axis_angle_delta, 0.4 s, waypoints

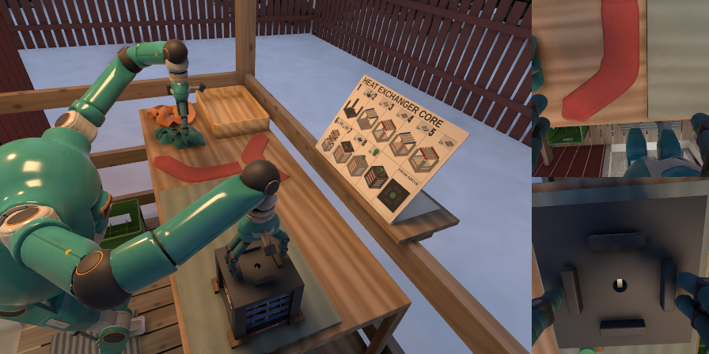R 559 -382 187, 0 0 -100, -99 -11 0, 104, tips 0 -62 145, 12 59 147, -12 59 147. L 439 206 245, 0 0 -100, 0 -100 0, 126, tips 0 75 145, 12 -74 147, -12 -74 147. Camera 435 -808 770, 23 75 -61, 96 -26 4

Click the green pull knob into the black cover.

right position: -0.1 0.1 2.7; rotation: -0.48 0.88 -0.03 0.2; gripper: 12.1; thumb: 0.0 -0.8 0.0; index: 0.0 0.9 0.0; middle: 0.0 0.9 0.0
left position: 0.0 0.0 0.0
